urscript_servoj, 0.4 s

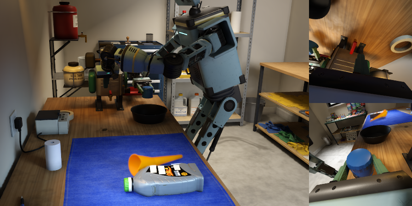R joints 57 34 -68 100 -68 47 -76, 357 23 861, -23 91 -35, 97 25 1, 63. L joints 83 35 -52 67 86 -85 123, 617 228 953, 8 -49 -87, 99 16 0, 0. Torso joints 460. Base. Camera 685 1890 1353, -19 -94 -29, -98 19 2
servoj([0.9960, 0.5976, -1.1853, 1.7524, -1.1789, 0.8257, -1.3272]) # right
rq_move(108) # right
servoj([1.4566, 0.6071, -0.8991, 1.1779, 1.5077, -1.4837, 2.1513]) # left
rq_move(255) # left
set_torso([0.460])
set_base([0.000, 0.000, 0.0000])

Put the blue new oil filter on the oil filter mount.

servoj([1.0428, 0.7699, -1.0621, 1.7277, -0.9869, 0.9828, -1.4085]) # right
rq_move(131) # right
servoj([1.4552, 0.6069, -0.8996, 1.1765, 1.5077, -1.4830, 2.1501]) # left
set_base([0.000, 0.000, -0.0001])
